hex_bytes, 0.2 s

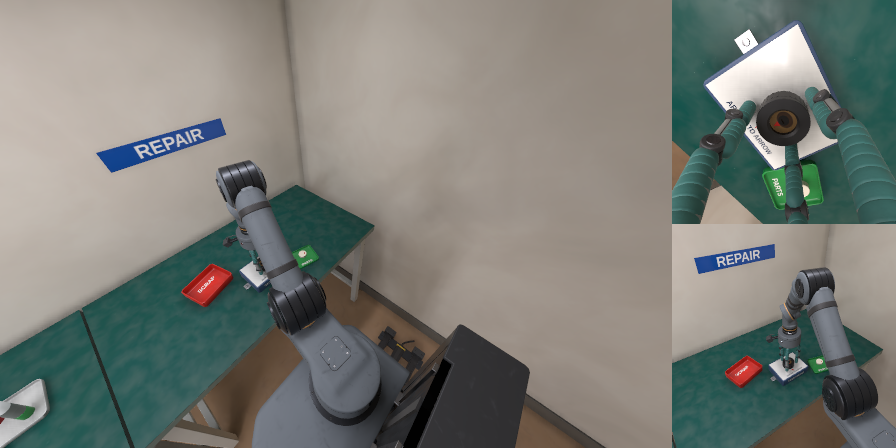R -300 748 560, 0 100 -1, -88 0 47, 67. Camera 809, 0 69 73, 100 0 0

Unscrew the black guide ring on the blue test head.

8008008008147FDDAC79A
